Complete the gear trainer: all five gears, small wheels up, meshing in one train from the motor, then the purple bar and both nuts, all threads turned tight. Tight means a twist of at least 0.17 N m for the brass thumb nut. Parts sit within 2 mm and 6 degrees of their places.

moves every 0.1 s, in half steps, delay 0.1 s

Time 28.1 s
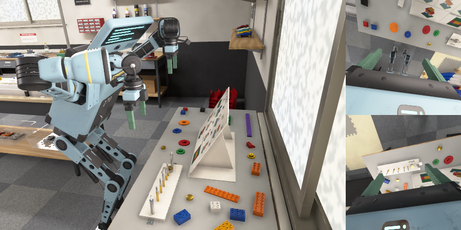C524 R462592450500600500520500598110e387539435 L495571560500600500481501402110e480535632

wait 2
R498500497
R496500493
R493502490502502499500
R489502486e483506496
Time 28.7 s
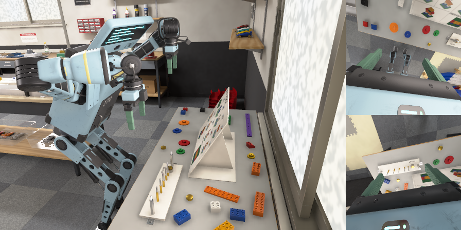C524 R462592449500600500520500598110e386539435 L495571560500600500481500402110e480535632

R485502481502502499500e480502499
R483502480502502499500e478510495
R481506479502504499500e476516492
R479510475502504499500e473518491
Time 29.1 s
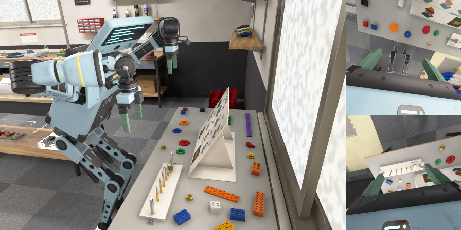C524 R458593446501600502522498598110e382541434 L495571560500600500481500402110e480535632

R478510474503502498500e473522491
R478512476506500498500e473526491
R476516477506500498500e473528491
R477520479506500498500e475532490
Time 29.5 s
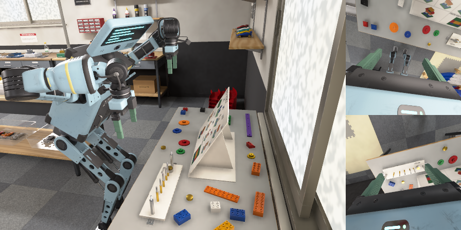C524 R453596440502600506523494597110e376546432 L495571560500600500481500402110e480535632

R479524483506500498500e475536490
R481526486508498497500e477538491
R485528491509496499500e482540490
R487532494509496499500e486546490
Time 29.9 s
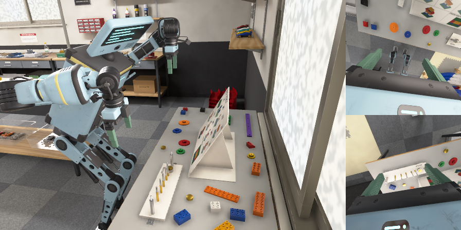C524 R449601437504599511522488597110e370554430 L495571559500600500481500402110e480535632

R492536498509494499500e489546490
R498534504508494497500e496548491
R504534509508494497500e503550491
R510534515508492497500e513548491
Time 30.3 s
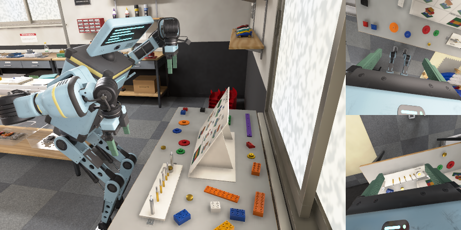C524 R448608437505598518518481597110e368564428 L495571559500600500481500402110e480535632

R515534516506490498500e519542492
R519532521504490500500e523540492
R522528524504488500500
R525524527503488498500
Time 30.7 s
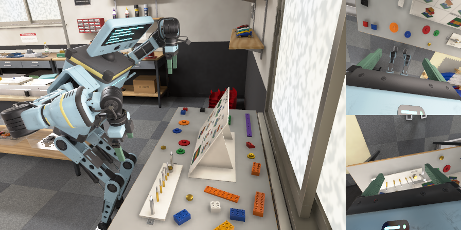C524 R451616441505597523510477597110e372574426 L495571560500600500481500402110e480535632

R528520529502488499500e536526496 Le500498500
R531516533500486500500e540520496
R536514534497482499500e546518497
R535512532494484499500e545514499
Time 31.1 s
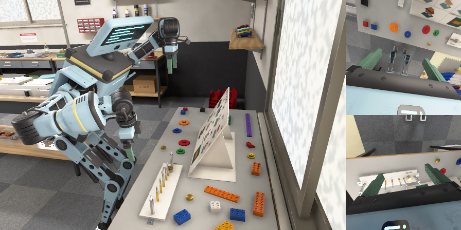C524 R458620448503597524499476597110e379580425 L495571559500600500481501402110e480534632

R530506531494484499500e543506501
R528502529494484499500e542498502
R526500526492486498500e540496503
R527498523490486499500e537490502
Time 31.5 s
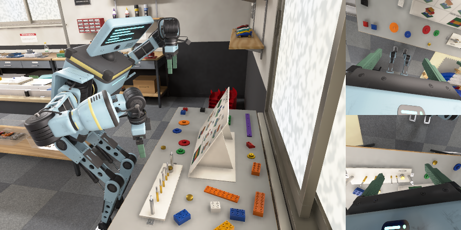C524 R465621454501598520487480597110e389582425 L495571559500600501481501402110e480535632

R524496523490486499500e535486503
R522492519490488499500e531488504
R520492516490490499500e529488505
R518494512490490499500e530486507
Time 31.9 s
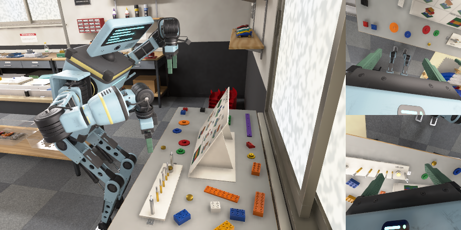C524 R470619459500599511477489597110e399579426 L495571559500600500481501402110e480535632

R516494511490490499500e528484506
R514492507490492499500e519484504
R512490507492494498500e514486503
R509492506493494500500e511486502
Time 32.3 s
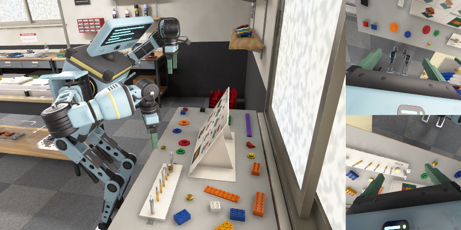C524 R473618461500600504471496596110e403576427 L495571560500600500481500402110e480535632

R507496503494496499500e508490502
R506496501496498500500
R503498501497498499500
R501498502
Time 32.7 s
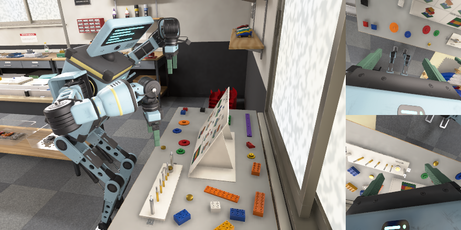C524 R474617462500600500468499595110e405574428 L495571560500600500481501402110e480535632

hold
R500500500
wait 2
R516506521498500501460
R533512543498500501460
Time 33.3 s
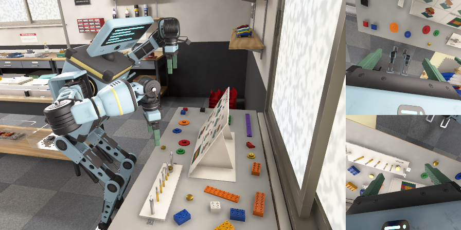C524 R475617462500600500468500595110e405574428 L495571559500600500481500402110e480535632

R550520566500500500460e566496524
R562526581500500500460e582498535
R569534589500500500461e591502546
R567542588
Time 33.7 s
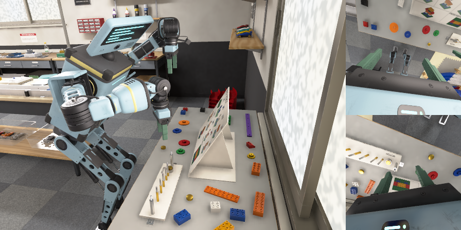C524 R485621475500600500468500595057e420574433 L495571559500600500481500402110e480534632

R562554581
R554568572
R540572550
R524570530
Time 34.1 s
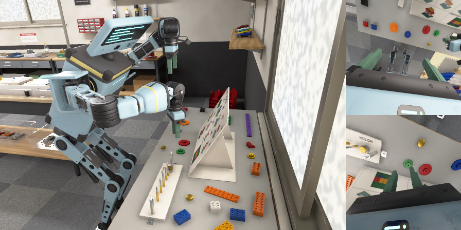C524 R498633493499600500468500595033e438578445 L495571560500600500481501402110e480535632

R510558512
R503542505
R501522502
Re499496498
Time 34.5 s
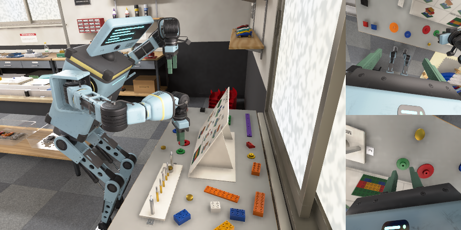C524 R501645497500600500468500595033e442584449 L495571559500600500481501402110e480535632

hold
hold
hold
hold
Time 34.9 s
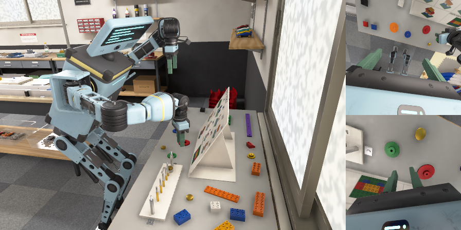C524 R501646497500600500468500595033e442584449 L495571560500600500481500402110e480535632

hold
R482500483500482500500
R463500469500462500500
R454500463500446500500
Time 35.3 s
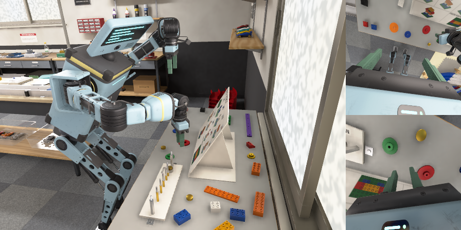C524 R500646496500600500463500593033e440584447 L496571560500600500481500402110e480535632

R456502464500438500500
R465510472500450500500
R476516482500470500500
R486512490498486501500
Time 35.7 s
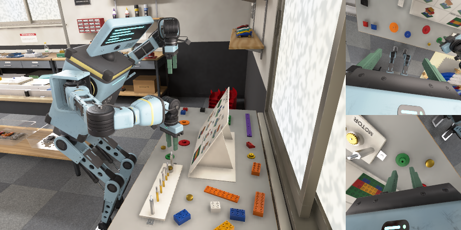C524 R491647489501600500429500571033e431584440 L495571559500600500481500402110e480535632

hold
R500500500
hold
R500502500
R498510497
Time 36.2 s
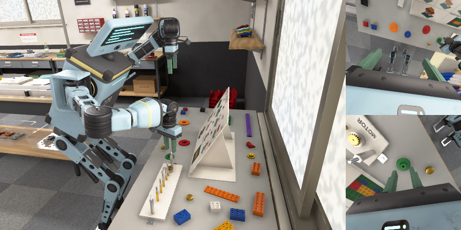C524 R489649487500600499425500566033e430585439 L495571560500600500481500402110e480535632

R495520496e496500498
R495522496
R495520496
R496518498
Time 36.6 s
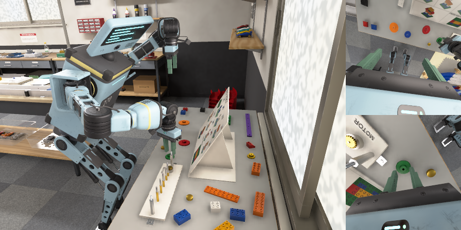C524 R488652487500600500425500566033e429585439 L495571559500600500481500402110e480534632

R499514498
R500510500
R500506500
hold
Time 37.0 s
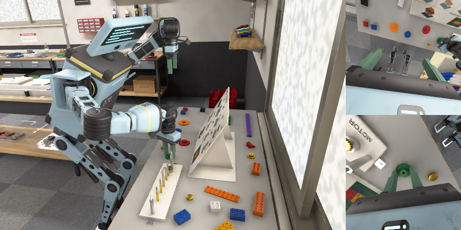C524 R488655486500600500425500566033e429587439 L495571559500600500481500402110e480535632

hold
R500500500500500500476
hold
hold
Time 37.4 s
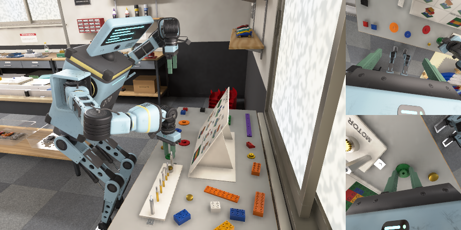C524 R488656486500600500425500566023e429587439 L495571560500600500481500402110e480535632

hold
hold
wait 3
R500474500
R499442498
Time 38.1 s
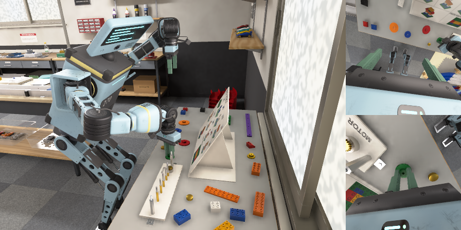C524 R488655486500600499425500566018e429587439 L495571559500600500481500402110e480535632

R501412490503498501500
R499400477501494502500
R500406448500490500500e472458482
R500424419500488500500e459466477
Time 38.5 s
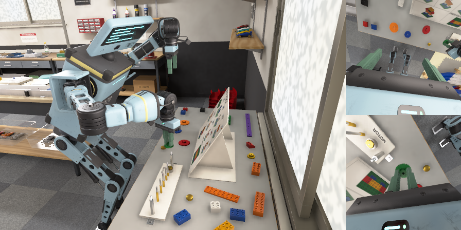C524 R488636483500600500423500564018e426581437 L495571560500600500481500402110e480535632

R499458396500488500500e454482477
R501486387500488500500
R500504397500490500500
R501514416498494501500
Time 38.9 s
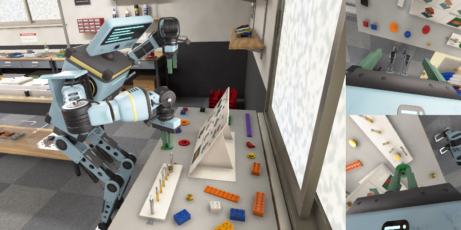C524 R488628460500600501418499557018e417576432 L495571559500600500481500402110e480534632

R502518444
R499522469
R500516488
hold
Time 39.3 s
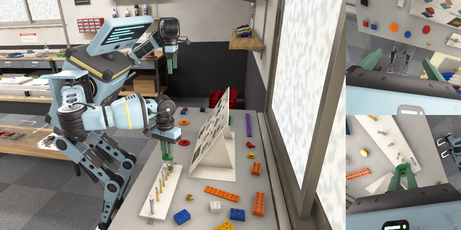C524 R488632449499600500417499555018e413578430 L495571559500600500481500402110e480534632

hold
R500500500500498500500
hold
R500502500500502500500
R499506498500504500500
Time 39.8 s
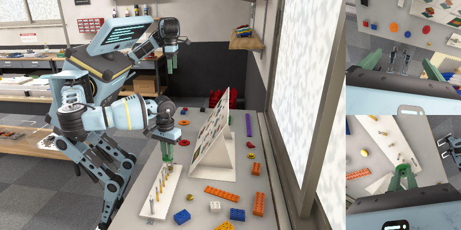C524 R488632449500600500416500555018e413578430 L495571560500600500481500402110e480534632

R497510499500504500500
R497510499500504500500
R498510497500504500500
R498510497
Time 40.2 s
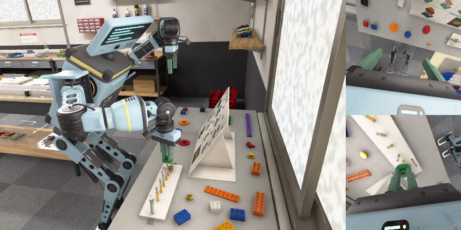C524 R488634449500600500418500557018e413579430 L495571559500600500481500402110e480534632

R499508498500502500500
R500508500
R500508500
R500510500
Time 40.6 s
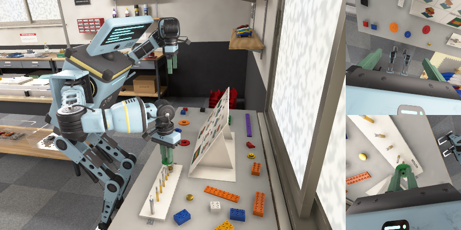C524 R487636448500600500419500558018e412579430 L495571559500600500481500402110e480534632

R500510500
R500510500
R500510500
R500510500
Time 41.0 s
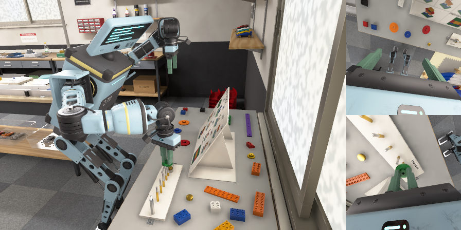C524 R487638448500600500419500558018e412580430 L495571559500600500481500402110e480534632

R500510500
R500510500
R500510500
R501510502
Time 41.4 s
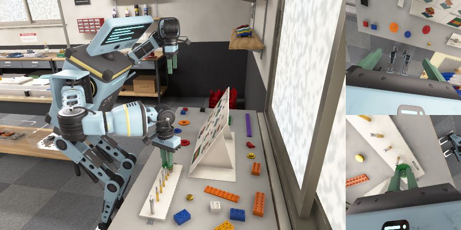C524 R487640448500600500419500558018e412581430 L495571559500600500481500402110e480534632

R501510502
R500512500
R500512500
R500510500
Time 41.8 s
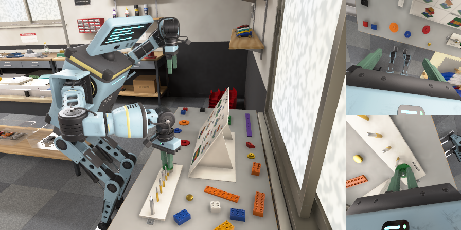C524 R487643449500600500419500558018e412582430 L495571559500600500481500402110e480534632

R500510500
R500510500
R500510500e503496501
R500510500
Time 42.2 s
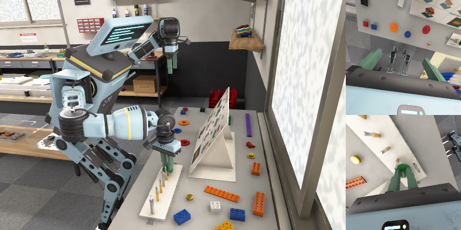C524 R487645449500600500419500558018e413583430 L495571559500600500481500402110e480534632

R500510500
R500510500
R500510500
R500510500
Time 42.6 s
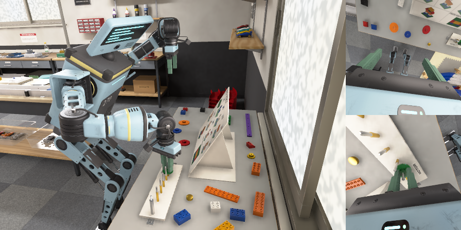C524 R487648449500600500419500558018e413583430 L495571559500600500481500402110e480534632

R500510500
R500508500
hold
hold
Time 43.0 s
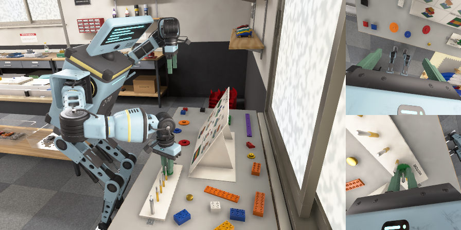C524 R487649449500600500419500558018e413583430 L495571560500600500481500402110e480534632

R502500499
hold
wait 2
R500500500
hold
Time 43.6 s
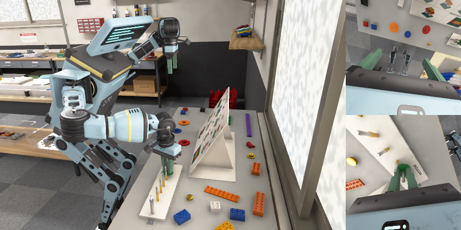C524 R487649449500600500419500558018e413583430 L495571560500600500481500402110e480534632

hold
hold
R500500500500500500510
R500500500500500500509
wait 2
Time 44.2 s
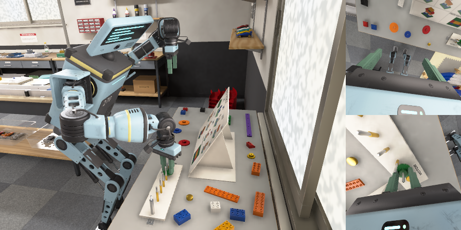C524 R487649449500600500419500558027e413583430 L495571560500600500481500402110e480534632

R500498500
R500480500
R501458502
R496430512
R492410529
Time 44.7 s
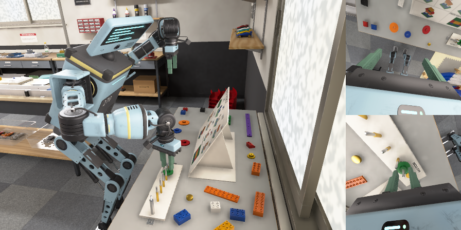C524 R487642449500600500419500558027e413582430 L495571559500600500481500402110e480534632

R484424560
R474454596e509480503
R470480615
R467492619
